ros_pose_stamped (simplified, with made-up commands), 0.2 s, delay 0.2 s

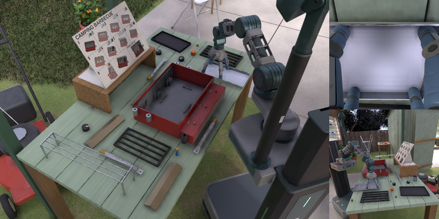R 701 1 25, -1 -1 -100, 100 -4 -1, 142, tips 0 -81 162, 81 0 163, 0 80 163, -80 0 164. Base. Camera -599 712 1167, 67 -19 -72, -29 -96 -1
pose: {position: {x: 0.7013, y: 0.0007, z: 0.0247}, orientation: {x: -0.720, y: -0.694, z: 0.004, w: 0.000}}
gripper: {position: 0.1425}
thumb: {thumb_x: 0.0000, thumb_y: -0.0813, thumb_z: 0.1621}
index: {index_x: 0.0810, index_y: 0.0000, index_z: 0.1631}
middle: {middle_x: 0.0000, middle_y: 0.0802, middle_z: 0.1626}
ring: {ring_x: -0.0800, ring_y: 0.0000, ring_z: 0.1638}
base: {forward: 0.0000, left: 0.0000, turn_left: 0.000}

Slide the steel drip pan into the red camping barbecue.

pose: {position: {x: 0.7009, y: 0.0003, z: 0.0916}, orientation: {x: -0.679, y: -0.735, z: 0.003, w: 0.000}}
gripper: {position: 0.1604}
thumb: {thumb_x: 0.0000, thumb_y: -0.1164, thumb_z: 0.1442}
index: {index_x: 0.1170, index_y: 0.0000, index_z: 0.1434}
middle: {middle_x: 0.0000, middle_y: 0.1182, middle_z: 0.1431}
ring: {ring_x: -0.1190, ring_y: 0.0000, ring_z: 0.1418}
